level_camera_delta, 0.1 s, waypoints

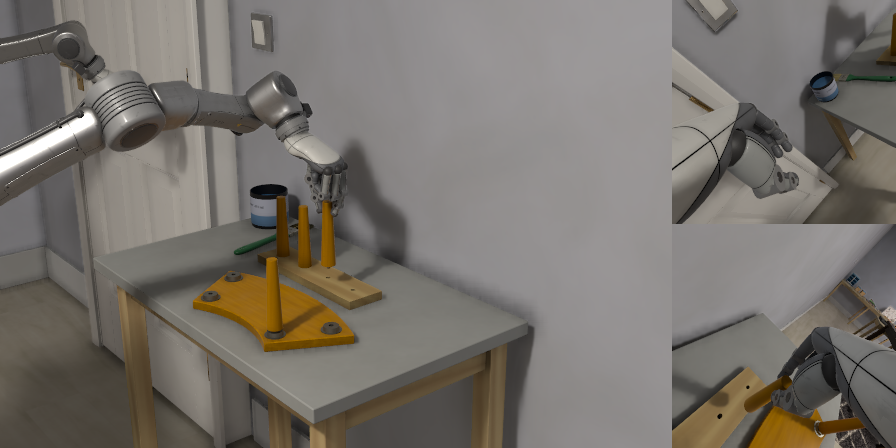R -26 562 1669, 1 100 1, 79 0 -61, 5, tips 16 35 134, 18 66 136, 7 48 68, -11 46 61. L -507 521 2165, 0 100 0, -93 0 -36, 30, tips 15 -27 135, 25 -73 136, 6 -74 135, -11 -74 131. Base. Camera 745, -1 34 94, 100 2 0

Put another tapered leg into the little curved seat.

R502500426499501501495t503521492i502479492m500500500r500501500 L500500500500500500499t500500500i500500499m500501500r500500500 B500500500
